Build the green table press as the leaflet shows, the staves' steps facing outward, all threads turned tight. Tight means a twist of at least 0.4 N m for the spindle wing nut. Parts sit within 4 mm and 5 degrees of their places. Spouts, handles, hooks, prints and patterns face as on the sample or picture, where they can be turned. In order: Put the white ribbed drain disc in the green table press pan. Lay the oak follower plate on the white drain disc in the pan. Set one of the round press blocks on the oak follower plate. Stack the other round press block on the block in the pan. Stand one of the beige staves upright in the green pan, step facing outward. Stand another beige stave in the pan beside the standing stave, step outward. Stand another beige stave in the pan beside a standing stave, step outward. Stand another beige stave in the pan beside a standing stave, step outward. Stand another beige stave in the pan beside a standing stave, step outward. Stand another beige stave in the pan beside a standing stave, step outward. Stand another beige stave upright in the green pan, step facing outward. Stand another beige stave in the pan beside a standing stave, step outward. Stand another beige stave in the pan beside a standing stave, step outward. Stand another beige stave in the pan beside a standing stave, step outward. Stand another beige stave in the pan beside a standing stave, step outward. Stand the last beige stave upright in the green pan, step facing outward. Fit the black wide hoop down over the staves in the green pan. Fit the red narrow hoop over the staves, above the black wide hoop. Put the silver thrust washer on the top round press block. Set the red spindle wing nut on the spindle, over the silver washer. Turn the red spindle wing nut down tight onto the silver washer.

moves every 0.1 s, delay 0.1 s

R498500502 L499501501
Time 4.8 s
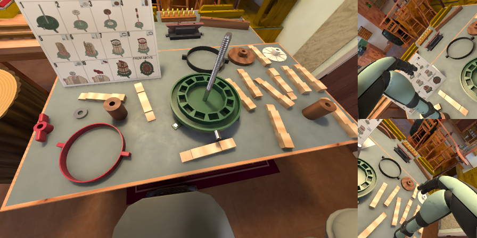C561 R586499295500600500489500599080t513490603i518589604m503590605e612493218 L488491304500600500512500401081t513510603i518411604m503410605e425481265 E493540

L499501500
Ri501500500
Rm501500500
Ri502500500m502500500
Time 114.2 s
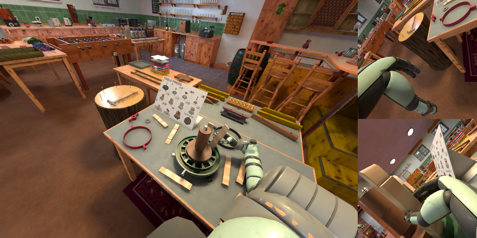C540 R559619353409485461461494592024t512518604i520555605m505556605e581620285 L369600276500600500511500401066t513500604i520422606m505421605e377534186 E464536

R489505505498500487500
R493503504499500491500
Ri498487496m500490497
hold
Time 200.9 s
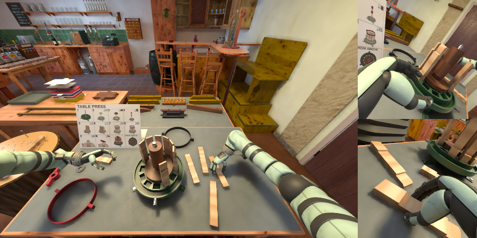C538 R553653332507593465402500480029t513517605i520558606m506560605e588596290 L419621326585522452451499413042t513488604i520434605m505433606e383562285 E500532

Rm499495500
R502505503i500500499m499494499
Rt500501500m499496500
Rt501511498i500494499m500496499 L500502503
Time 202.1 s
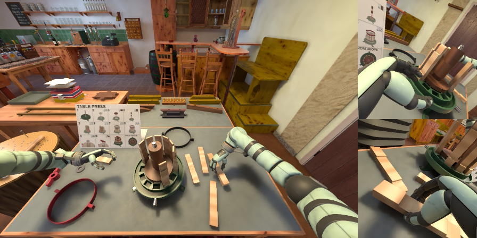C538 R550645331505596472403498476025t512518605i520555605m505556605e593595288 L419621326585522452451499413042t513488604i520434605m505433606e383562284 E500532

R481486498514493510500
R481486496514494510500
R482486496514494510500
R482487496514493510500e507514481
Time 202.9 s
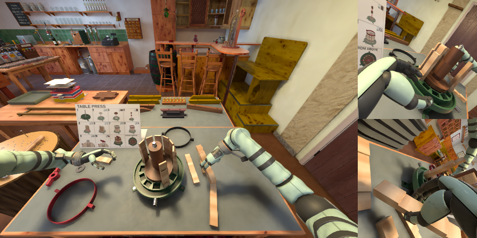C538 R532631328478597513413486454024t513519604i520556605m506556605e596604278 L419621326585522452451499413042t513488604i520434605m505433606e383562284 E500532

R484489494514493509500
R484491493514494510500
R485492493514494510500
R485492493514493510500
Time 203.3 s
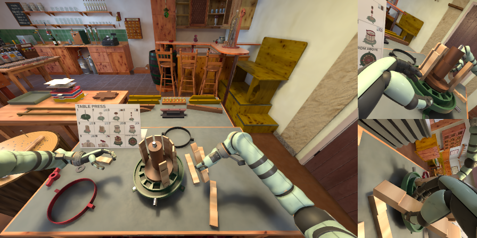C538 R524625325463587531420486442024t513519604i520556605m506556605e594610272 L419621326585522452451499413042t513488604i520434605m505433606e383562284 E500532

R486493493513493510500e491517479
R486493493514493510500
R487495493514494509500
R487496493514494509500
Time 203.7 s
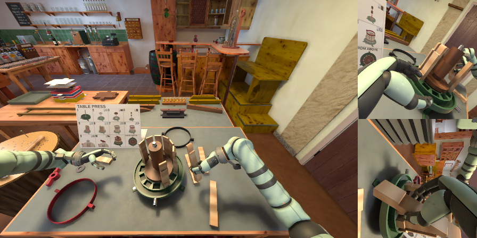C538 R517620321446572544429489431024t513519604i520556605m506556605e589616266 L419621326585522452451499413042t513488604i520434605m505433606e383562285 E500532

R487496493514493510500
R488497493514493510500
R488499494514494510500
R488499494514494510500t501522494i498487496m499491497
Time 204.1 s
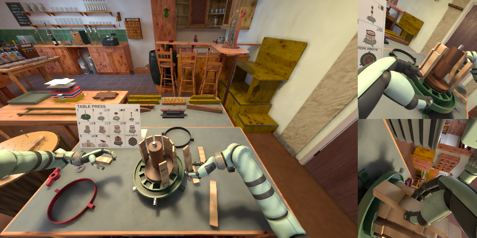C538 R510617318432553551437495422024t513519604i520556605m506556605e584622259 L419621326585522452451499413042t513488604i520434605m505433606e383562285 E500532

R488499494514493509500
R488500495513493509500t501518495i499489497m499492497
R488503497511495508500t501515496i499491497m500493497e483509482
R488505500509496506500
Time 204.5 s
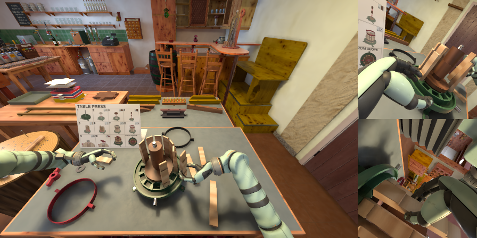C538 R504616315421531553445504416025t512519604i520556605m505556605e577626254 L419621326585522452451499413042t513488604i520434605m505433606e383562285 E500532

R488506503507497504500
R489507504504498503500m500494498e496503493
R492506504e502501495
R496505504t501517496i499491498e504500496
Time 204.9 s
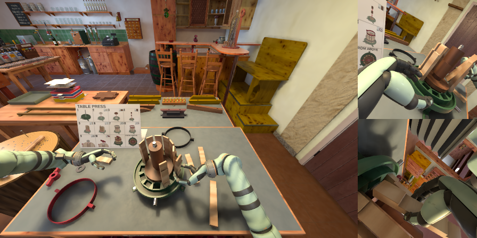C538 R498617315417519552449509415025t512518604i520556605m506556605e571627252 L419621326585522452451499413042t513488604i520434605m505433606e383562285 E500532

Rt501519495i499489497m499492497e504501494
R500502502t502521494i499488497m499491497
Rt502522494i498488496
hold
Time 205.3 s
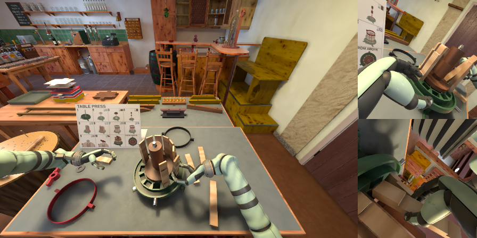C538 R497618315417519552449509415025t512518604i520555605m506556605e572627253 L419621326585522452451499413042t513488604i520434605m505433606e383562285 E500532

hold
hold
hold
R502501501
hold
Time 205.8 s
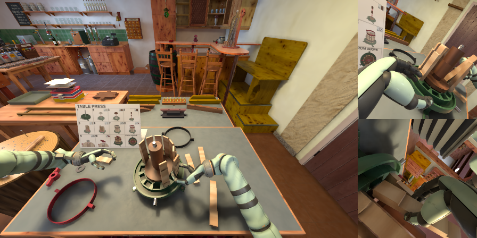C538 R497618315417519552449509415025t512518604i519555605m506556605e572627253 L419621326585522452451499413042t513488604i520434605m505433606e383562285 E500532

hold
hold
R499504502
R497506502499499501500
R497506502
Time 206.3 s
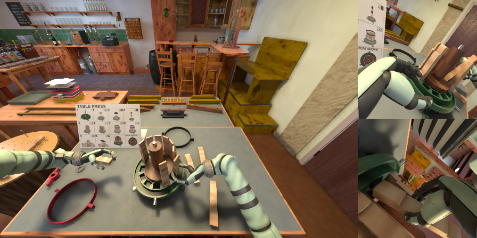C538 R497618315417519552449509415025t512518604i519555605m506556605e572627253 L419621326585522452451499413042t513488604i520434605m505433606e383562285 E500532

R498506502499499500500
R499507502499499500500
R500507501e507500492
R501506497e511500490
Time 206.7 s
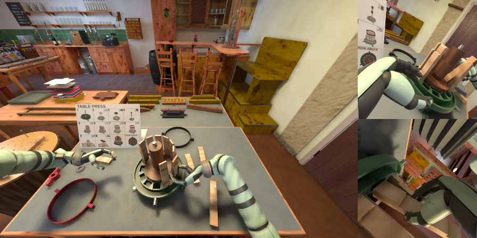C538 R495620315416519550450508413025t512518604i519555605m506556605e571627254 L419621326585522452451499413042t513488604i520434605m505433606e383562285 E500532

R501504494499500500500e511501488
R500504499496500498500
R498504507492499495500
R496505512489499494500
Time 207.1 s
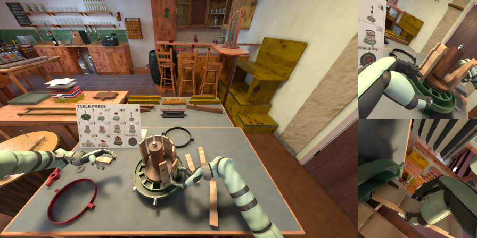C538 R495621314416521550450506413024t511518604i519555605m506556605e574626254 L419621326585522452451499413042t513488604i520434605m505433606e383562285 E500532

R496506514489500493500
R498505509493500495500
hold
hold
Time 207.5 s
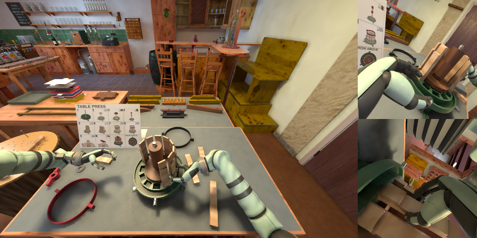C538 R493624318418535545451498413025t512518604i519555605m506556605e575623262 L419621326585522452451499413042t513488604i520434605m505433606e383562284 E500532

hold
R500508502t502517496i499491497m500493498
R500513502t501506499i500497499m500498499
R501509502t500499500i500501500m500501500
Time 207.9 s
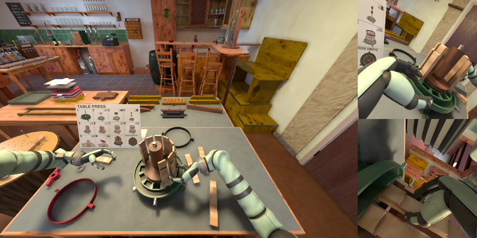C538 R493625318418535545451498413025t512518604i519555605m506556605e574623262 L419621326585522452451499413042t513488604i520434605m505433606e383562285 E500532

R502504501t500499500i500501500m500501500
R504502499t500498500i500502500m500502500
R508501498499500500500t500498500i500502500m500503500
R512500497498500499500t500495500i500507500m500508500
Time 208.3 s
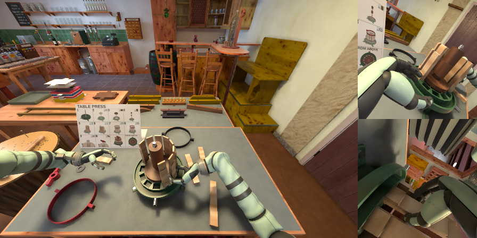C538 R494626317418535545451498413029t512516604i520557605m506558605e575624261 L419621326585522452451499413042t513488604i520434605m505433606e383562285 E500532

R515500496497501498500t500494500i500509500m500509500
R517502497494503495500t501497500
R517504499491504493500m500503500
R514506502488504492500
